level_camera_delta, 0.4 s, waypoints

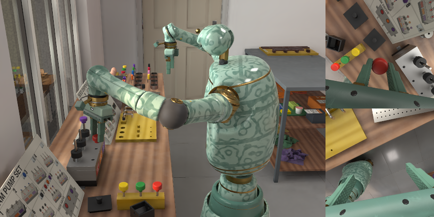R 41 554 1965, 0 100 0, 19 0 98, 110. L -231 564 1136, -8 99 -7, -68 0 73, 31. Base. Camera 807, 0 37 93, 100 0 0

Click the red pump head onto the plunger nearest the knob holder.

R501500499500500500500 L501500499500500500490 B531451528
